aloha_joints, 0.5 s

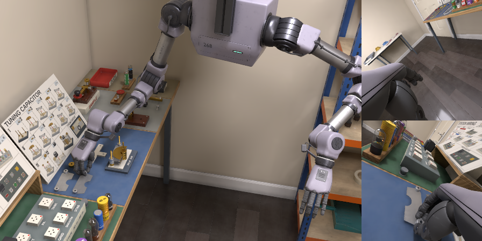R joints -3 18 87 13 -43 8, 471 -405 22, 6 -1 -100, 99 -12 6, 9, tips 15 35 124, 21 57 125, 5 60 125, -12 43 56, -28 40 51. L joints -46 62 117 12 -31 51, 328 449 126, 0 0 -100, -100 0 0, 96, tips 15 12 123, 26 -105 124, 5 -106 125, -16 -106 122, -40 -102 103. Torso joints 555. Base. Camera 1492 469 1158, -76 -34 -56, -43 90 4
[-0.798, 1.079, 2.049, 0.216, -0.548, 0.891, 1.00, 0.015, 0.012, 0.123, 0.026, -0.105, 0.124, 0.005, -0.106, 0.125, -0.016, -0.106, 0.122, -0.040, -0.102, 0.103, -0.059, 0.315, 1.516, 0.220, -0.756, 0.143, 0.09, 0.015, 0.035, 0.124, 0.021, 0.057, 0.125, 0.005, 0.060, 0.125, -0.012, 0.043, 0.056, -0.028, 0.040, 0.051, 0.555, 0.000, 0.000, 0.000]

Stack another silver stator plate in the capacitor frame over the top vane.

[-0.798, 1.079, 2.049, 0.216, -0.549, 0.890, 1.00, 0.015, 0.012, 0.123, 0.026, -0.105, 0.124, 0.005, -0.106, 0.125, -0.016, -0.106, 0.122, -0.040, -0.102, 0.103, -0.301, 0.435, 1.922, 0.209, -0.890, 0.354, 0.00, 0.016, 0.045, 0.121, 0.021, 0.051, 0.123, 0.005, 0.054, 0.122, -0.012, 0.043, 0.056, -0.027, 0.039, 0.051, 0.555, 0.000, 0.000, 0.000]
